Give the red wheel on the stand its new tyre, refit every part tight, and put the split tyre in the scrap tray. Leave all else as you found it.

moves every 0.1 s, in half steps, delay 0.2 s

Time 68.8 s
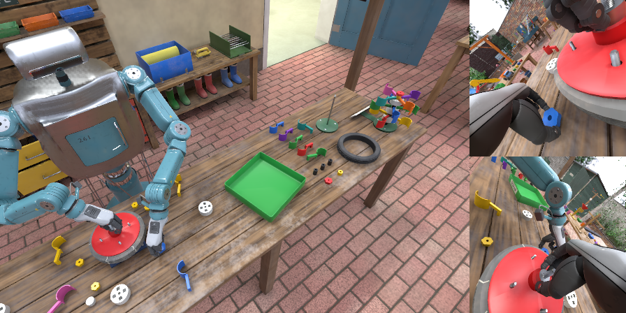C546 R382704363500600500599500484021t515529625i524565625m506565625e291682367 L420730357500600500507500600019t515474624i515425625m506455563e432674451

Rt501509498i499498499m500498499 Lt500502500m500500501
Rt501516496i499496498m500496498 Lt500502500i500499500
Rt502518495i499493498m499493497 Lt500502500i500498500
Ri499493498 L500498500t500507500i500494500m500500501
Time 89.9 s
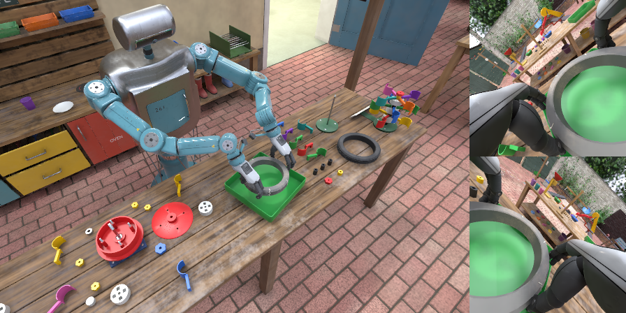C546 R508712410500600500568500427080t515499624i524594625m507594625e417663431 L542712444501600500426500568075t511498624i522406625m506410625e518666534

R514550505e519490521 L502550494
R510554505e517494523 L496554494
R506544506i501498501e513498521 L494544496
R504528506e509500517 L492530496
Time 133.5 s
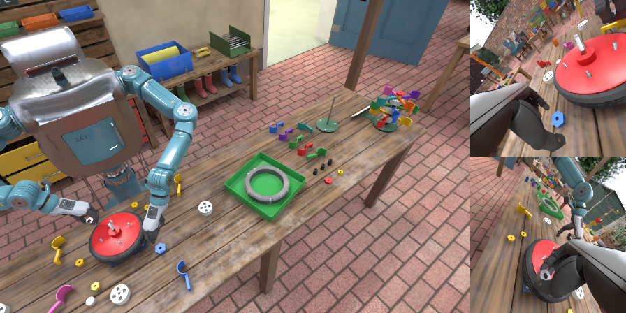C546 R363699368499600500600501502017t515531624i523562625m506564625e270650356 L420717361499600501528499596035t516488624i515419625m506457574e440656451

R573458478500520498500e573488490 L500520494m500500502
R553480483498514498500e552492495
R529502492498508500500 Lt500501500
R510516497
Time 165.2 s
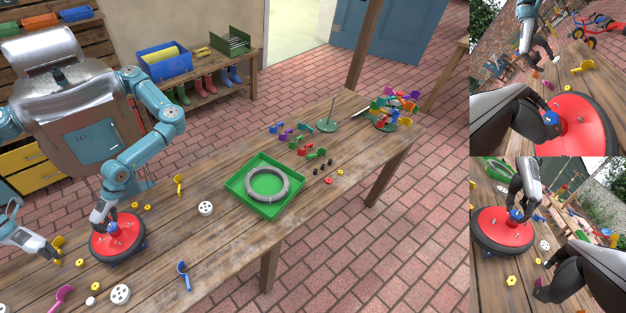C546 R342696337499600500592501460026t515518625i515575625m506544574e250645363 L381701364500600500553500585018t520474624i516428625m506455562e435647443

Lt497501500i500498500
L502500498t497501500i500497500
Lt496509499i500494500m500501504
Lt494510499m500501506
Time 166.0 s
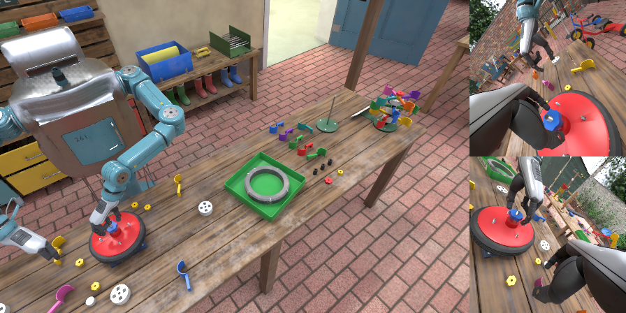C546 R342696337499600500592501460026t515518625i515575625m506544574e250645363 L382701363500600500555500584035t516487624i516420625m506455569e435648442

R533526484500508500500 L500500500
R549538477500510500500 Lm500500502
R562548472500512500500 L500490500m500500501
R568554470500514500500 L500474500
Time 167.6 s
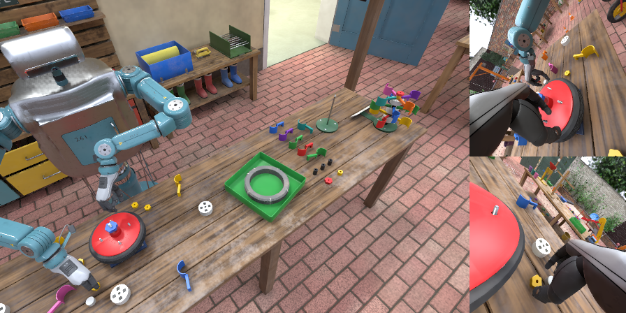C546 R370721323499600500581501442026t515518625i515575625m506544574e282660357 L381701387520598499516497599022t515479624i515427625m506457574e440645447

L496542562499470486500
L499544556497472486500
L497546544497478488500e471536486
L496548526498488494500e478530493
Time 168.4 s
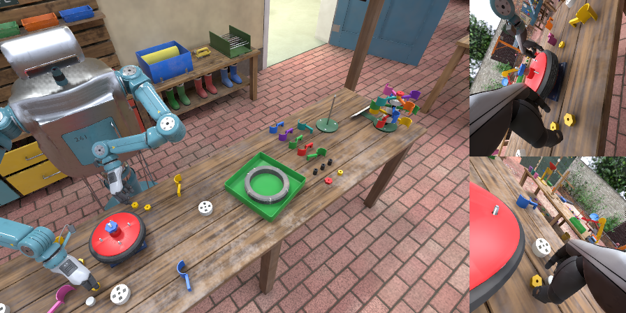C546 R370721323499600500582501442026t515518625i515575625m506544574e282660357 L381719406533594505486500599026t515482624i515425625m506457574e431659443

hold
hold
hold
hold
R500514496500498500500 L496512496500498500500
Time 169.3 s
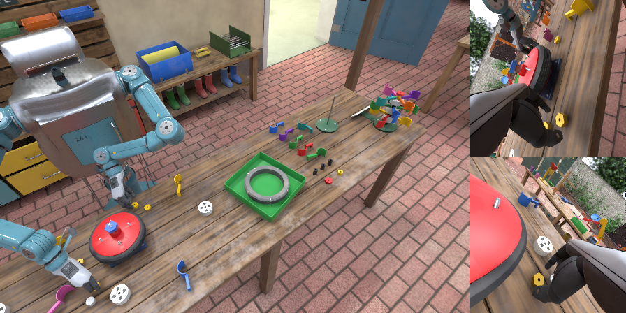C546 R370726322499600500582501443023t515521625i515573625m506544574e283661358 L380726405534594506484500599024t515480624i515426625m506457574e429662443

R500520498t500501500i500499500m500500501 L500520500t500495500i500504500m500500499
R500510500t499503500i499497500m500500501 L500512500t500500501i500499501m500500501
R500506500t500504500 L500506500t500497500i500503500
R500502500t500504500i500496500 Lt500496500i500504500
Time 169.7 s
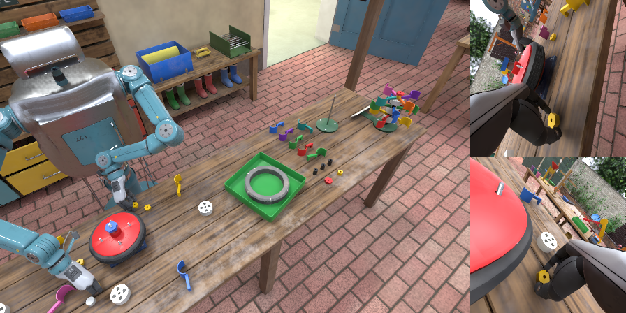C546 R370730322499600500583501444015t515526624i515569625m506543574e284663358 L380730405534594506484500599018t515476624i515429625m506457573e429665444

Rt500504500i500496500 Lt500495500
Rt500504499 Lt500496500i500504500
Rt501509498i501491498m500500497 Lt500496500i500504500
R500498500t501513496i502487496 Lt500497499i500503499
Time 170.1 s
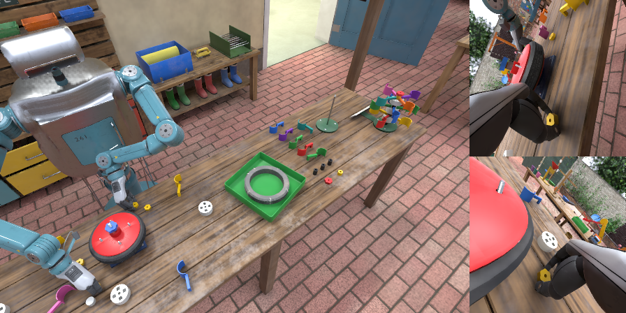C546 R370730322499600500583500444012t515528625i515567626m506543574e284663358 L380730405534594506484500599013t515472625i515432625m506457574e429665444

R500482500m500500497 Lt500494498i500506498m500500497
R500460500500498500500t501514496i502486496m500500497 L500496500t500493498i501506498
R504438504500494500500t501512497i502489497m500500497 L500480500t500492498i501507498m500500497e504486494
R507424510500488500500t501507499i501493499m500500497 L500460500i501507499m500500497e506476492
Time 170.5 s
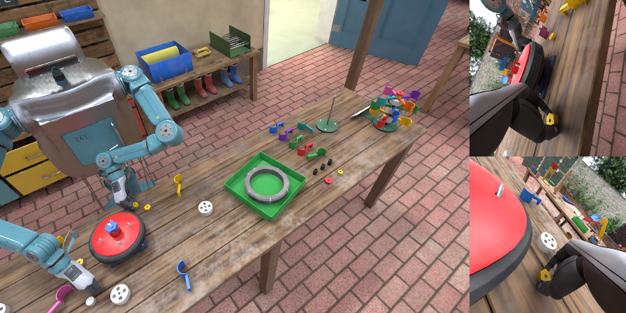C546 R370727322499600500583501444010t515529624i515566625m506543570e283662358 L380730405534594506484500599011t515471624i515434625m506457572e429665444

R515428523500478500500t500507499i500494499m500500497 L500438496500504500500m500500497e511464491
R520440531500470500500m500500497 L499424490500510500500t501492498i501508498m500500497e514454493
R524458536502466500500m500500497 L497426478500520500500m500500497e516448493
R524468538502464500500 L496436470500528500500t501491498i501509498m500500497e520446497
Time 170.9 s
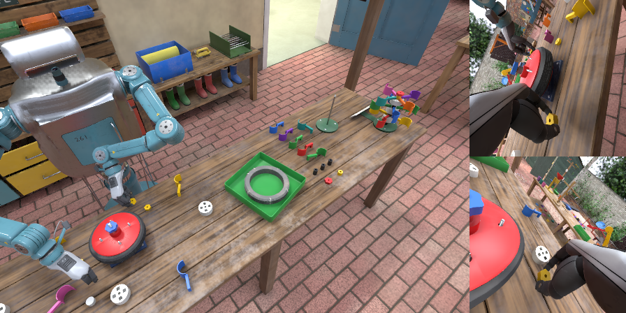C546 R373712326499600499590500457011t515529625i515566625m507544566e282656356 L380718404534594505487500599011t515471624i515434625m506457568e431657442

R524478538500464500500 L494452464500534500500m500500497
R524478536500464500500t501507498m500501499 L494462462500536500500t501490498m500500497
R524482538502464500500 L494472462500536500500m500499498
R524482536502464500500 L496476462502536500500i501510497
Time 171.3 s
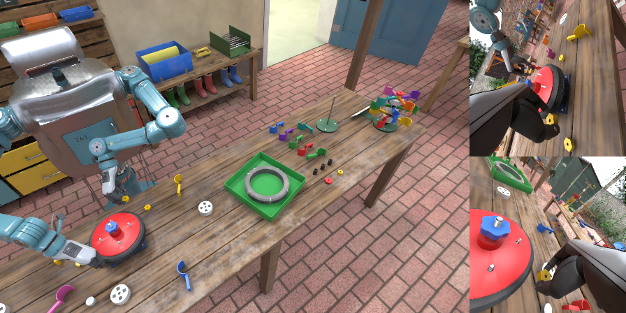C546 R378707334499600499598501482011t515529625i515566625m507544564e285654355 L379707396534594496510500599010t515471624i515434625m507457564e435647442

R524482536500466500500 L494480462500538502500m500499499
R524482538500466500500 L494482462500538502500t501490497e511470509
R524482538500464500500 L492486461500536500500t501489497
R524482536500464500500 L490490459500536500500i502511497
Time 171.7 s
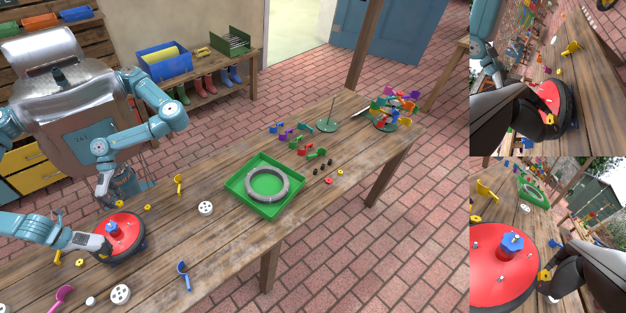C546 R383703342499600500600501507011t515529624i515566625m507545564e290653355 L378703388532594488537500593011t515471624i515434625m507455563e438641444

R524484536500464500500 L489494457500536502500
R522486533500468500500e532492502 L491496457500536502500t501488497
R516498527502474500500 L490498463500532500500t502487496i502513496
R511512517502482500500 L492502469500526500500t502485496i502515496
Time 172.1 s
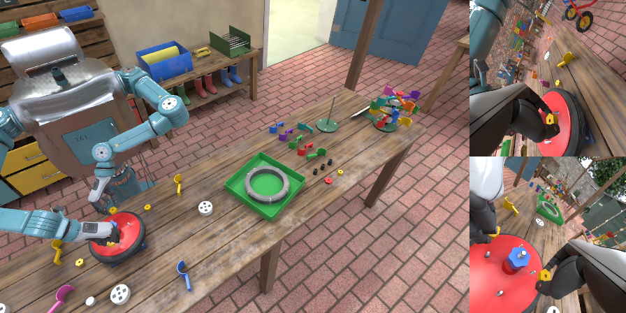C546 R388699350499600499595501532011t515529624i515566625m507545564e297652355 L375701379527594480560500580011t515470624i516434625m507455563e438638444

R506522508 L495508480500518500500
R502520502 L497514488500510500500
R500512500 L498510496
hold
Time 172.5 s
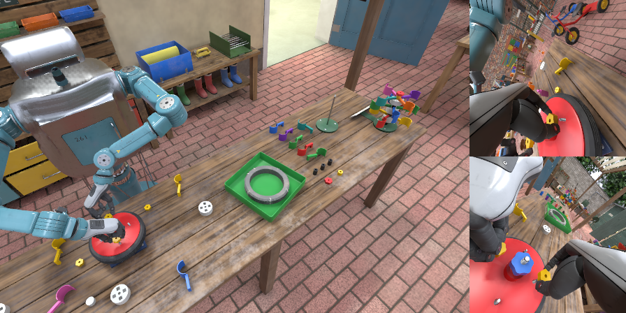C546 R389703352499600500592500540011t515529624i515566625m507545564e300654356 L374703374525594476571499571010t516470624i516435625m507455563e437637442

hold
R500500500498500500500
hold
R500500500500500500500
hold
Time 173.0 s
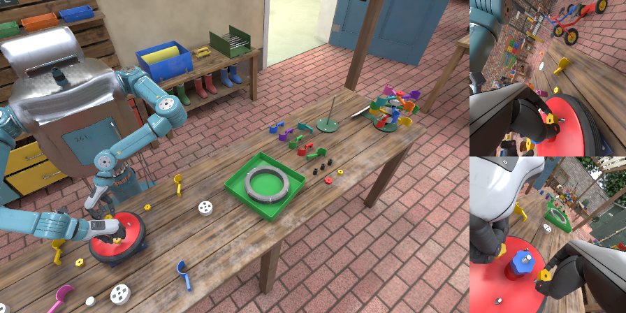C546 R390703352500600499592501540011t515529624i515566625m507545564e300654356 L374703374525594476571499571010t516470624i516435625m507455563e436637442

R498502500 L498502500
R496504502 L498504500
R496508502 L498508500
R498510500 L498510500
R500510500 L500510502
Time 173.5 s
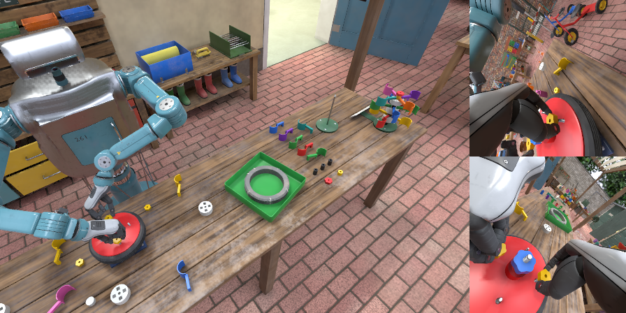C546 R389704352500600500592501540011t515529624i515566625m507545564e299655356 L374703374525594476571499571010t516470624i516435625m507455563e436638442

R500508500 L500510500
R500510500 L500512500
R500500500 L500500500
hold
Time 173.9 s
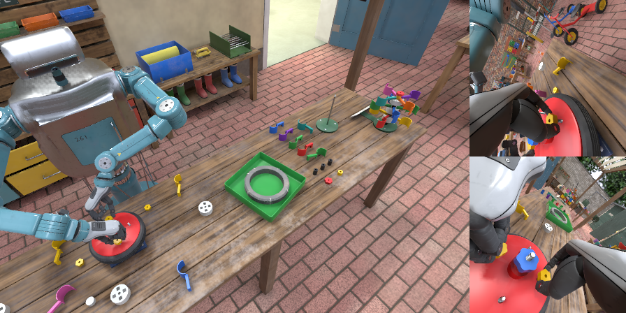C546 R389706352499600500592501540011t515529624i515566625m507545564e299655357 L373705374525594476571500571010t515470624i515435625m507455563e436639442

Rt500506498i502492498
hold
hold
hold
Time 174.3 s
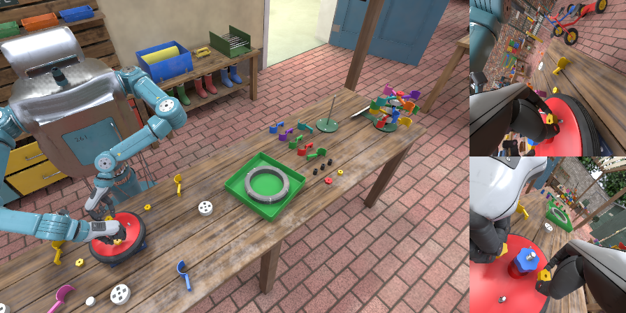C546 R389705352499600500592501540012t515529624i515566625m507545564e299655357 L373705374525594476571499571010t515470624i515435625m507455563e436639442

hold
R500496500 L500494502
R500490500 L500490502
R500488500 L500490500
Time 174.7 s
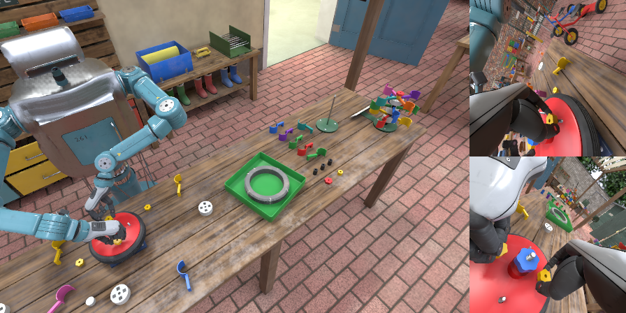C546 R389705352499600500592501540012t515529624i516566625m507545564e299655357 L373705374525594476571499571010t515470624i515434625m507455563e436639442

R500488500
hold
hold
hold
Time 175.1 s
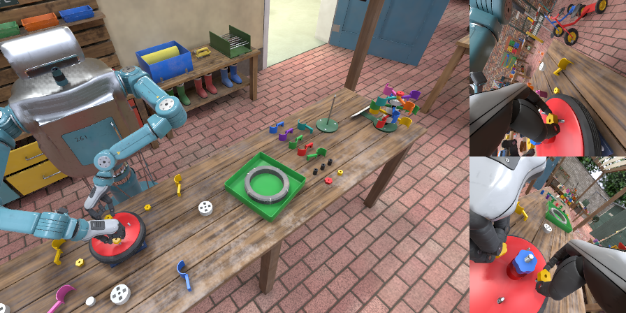C546 R389703352499600500592501540012t515528624i516566625m507545564e299654356 L373703374525594476571499571010t516470624i515435625m507455563e436638442

hold
R502504500 L500502500
R502506500 L500506500
R500508500 L500510500
R500510500 L500510500
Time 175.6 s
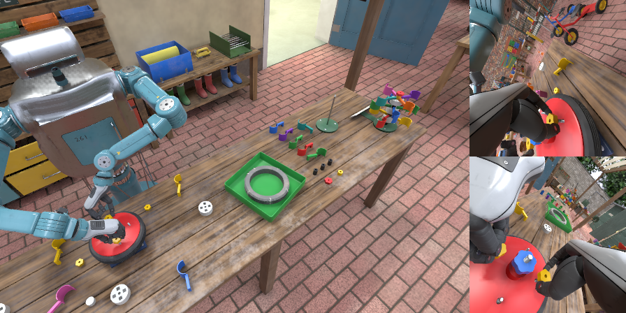C546 R389704352499600500592501540012t515528624i516566625m507545564e299655356 L374704374525594476571499571010t516470624i515435625m507455563e436638442

R500510500 L500510500
R500510500t501507499i500493498 L500508500
R500510500 L500508500
R500510500 L500510500
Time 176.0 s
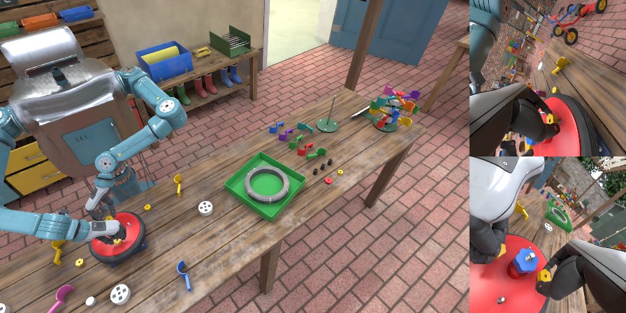C546 R389706352499600500592501540012t515528624i515565625m507545564e299656357 L373706374525594476571499571010t516470624i515435625m507455563e436640442

R500508500 L500510500
R500508500t501504499i501497499 L500506500t500493498i501507498
Rt500500499i501500500 L500504500t499500500i500499500
R500502500t500499500i500501500 Lt500501500
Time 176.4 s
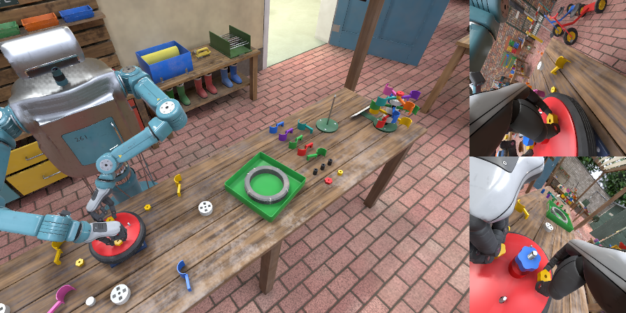C546 R389708352499600500592501540012t515528624i515566625m507545564e300656357 L373707374525594476571499571011t516471624i516434625m507455563e436641442

Rt500498500i500501500 Lt500501500i500498500
Rt500498500i500502500 Lt500501500i500498500
Lt500502500i500498500
Rt500498500m500500502 Li500498500
R506500502m500499505 L504500504i501500500
R517500509m500499507 L513500515t500502500i500501500m500501504
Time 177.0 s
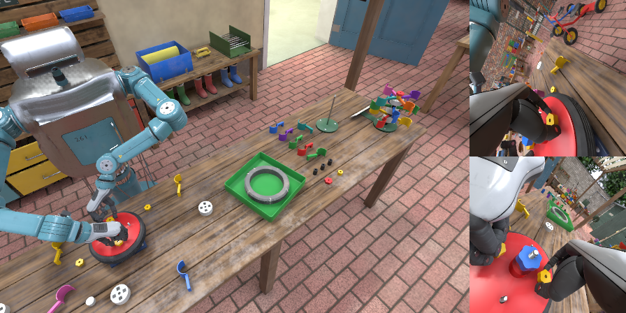C546 R389708352499600500592501540017t515525624i516569625m507545564e300657357 L374708374525594476571499571016t516474625i515431625m507455563e436641442

R526500526m500499507 L516500531t499502500i499500500m500502507
R529500546 L511502551m500500506
R502500538t501508499 L488504533500500500500i501509499m500500504
R452500503t502514499 L457502479i502513499e464504466
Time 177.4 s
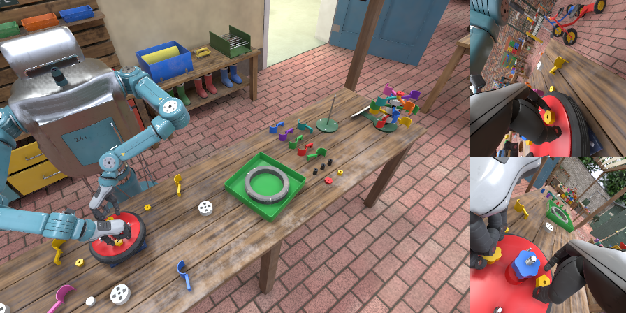C546 R392708356499600499592501540028t514513625i516569625m507543572e302657358 L375707379524594476571500570022t515475625i514421626m507457569e440642446

R438500464t500510499 L457500441i501510499e451498453
R473500448t500502500 L493500443i500501500m500500502e474492474
R505502448t500499500m500501501 L525500453i499498500e492490492
R500500438t500498500i499498500 L525500443t497496499m500500502
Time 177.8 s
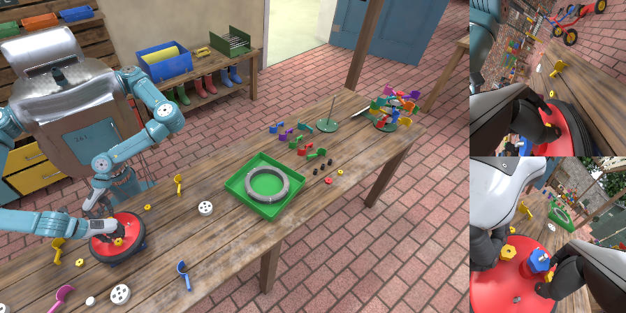C546 R385708353500600500591500540015t515527624i516571626m507543573e295657357 L369708373524594477571499571019t518479625i516434625m507457571e433642440

R507504448 L526502460t493493499
R547504491t500499500i499488498 L543502517t495488498
R564498540i500493499e555492511 L545500559t498491499
R529496556i500499500 L508500559t500498500m500500501
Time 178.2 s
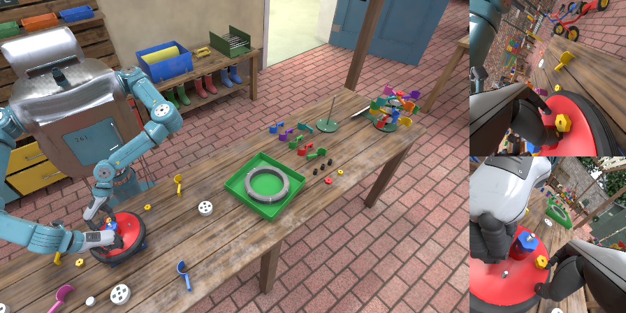C546 R392708347500600500592500540016t515525624i515569625m507544574e302657358 L378708370525594476571499571016t514475624i515431625m507457572e435641441

R495500552 L475500549t501501500
R500502560t505504500i500501500 L474502559
R493500550t509507500 L475500541t501502500i502510499
R453500511t510514499 L457502483i503514499e462502462
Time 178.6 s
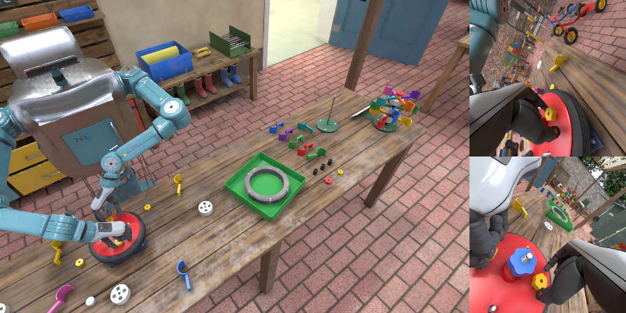C546 R392708355499600499592501540028t509513625i515569625m507544574e303656358 L375708379524594476571500570021t514474624i513420626m507457573e440642446

R438504464t504512499 L455502441i502509499
R471502446t501504499 L492500441i500501500m500500501
R505498448t498499500 L525498453i499498500
R500500438 L527500444
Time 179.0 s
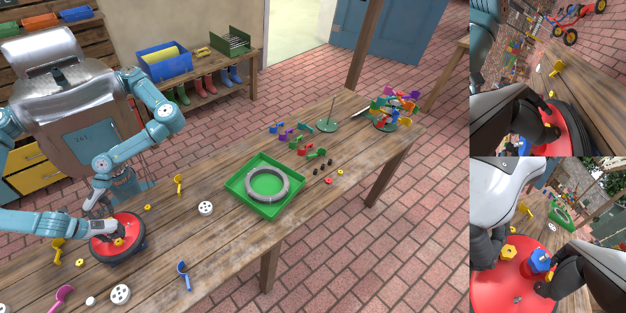C546 R385708353500600500591500541015t518527624i516571626m507544574e295657356 L369708373524594477571499571019t518479624i516434625m507457573e433642440

R507502450t498497501i499493499 L529502458t492494500
R549502491i500488499 L543500515t494488499
R564498538e555492511 L545498559t498491499e553494547
R529498554i500499500 L508500559t501498500e528500528
